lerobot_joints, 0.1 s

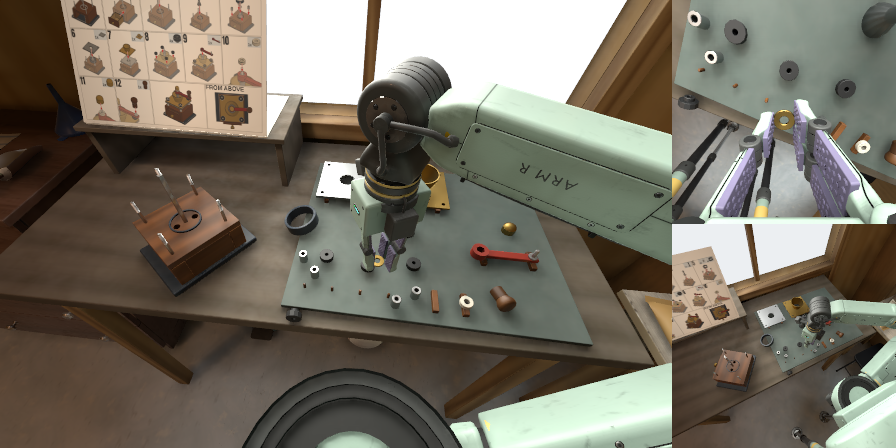R joints 80 111 -63 136 -57 93 36, 508 -21 107, 0 -1 -100, 44 -90 1, 19. Torso joints 617. Base. Camera 234 10 485, 66 9 -75, 13 -99 0
{"j1.pos": 80.4, "j2.pos": 110.5, "j3.pos": -62.6, "j4.pos": 136.4, "j5.pos": -56.6, "j6.pos": 92.9, "j7.pos": 35.7, "grip.pos": 16, "t1.pos": 617.5, "forward.pos": 0.0, "left.pos": 0.0, "turn_left.pos": 0.0}

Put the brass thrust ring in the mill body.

{"j1.pos": 69.7, "j2.pos": 111.8, "j3.pos": -60.9, "j4.pos": 133.1, "j5.pos": -54.5, "j6.pos": 94.4, "j7.pos": 40.4, "grip.pos": 0, "t1.pos": 617.6, "forward.pos": -0.1, "left.pos": 0.1, "turn_left.pos": 0.0}
